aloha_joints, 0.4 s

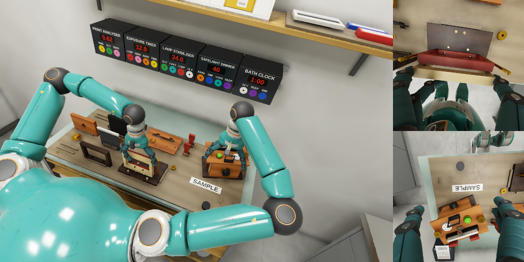R joints 138 98 -83 107 116 -107 -48, 427 -346 226, 0 0 -100, 0 100 0, 126, tips 0 -75 146, 12 74 147, -12 74 147. L joints 142 47 -84 115 -63 81 11, 358 -8 135, 0 0 -100, 8 -100 0, 112, tips 0 70 145, 12 -84 141, -12 -34 146. Torso joints 379. Base. Camera -101 -327 823, 72 15 -68, 32 -94 13
[2.471, 0.812, -1.467, 2.010, -1.100, 1.416, 0.187, 0.89, 0.000, 0.070, 0.145, 0.012, -0.084, 0.141, -0.012, -0.034, 0.146, 2.410, 1.710, -1.442, 1.864, 2.022, -1.871, -0.839, 1.00, 0.000, -0.075, 0.146, 0.012, 0.074, 0.147, -0.012, 0.074, 0.147, 0.379, 0.000, 0.000, 0.000]

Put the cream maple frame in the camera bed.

[2.459, 0.812, -1.470, 2.009, -1.114, 1.404, 0.183, 0.77, 0.000, 0.053, 0.149, 0.012, -0.054, 0.151, -0.012, -0.034, 0.146, 2.410, 1.710, -1.443, 1.863, 2.022, -1.871, -0.840, 1.00, 0.000, -0.075, 0.146, 0.012, 0.074, 0.147, -0.012, 0.074, 0.147, 0.379, 0.000, 0.000, 0.000]
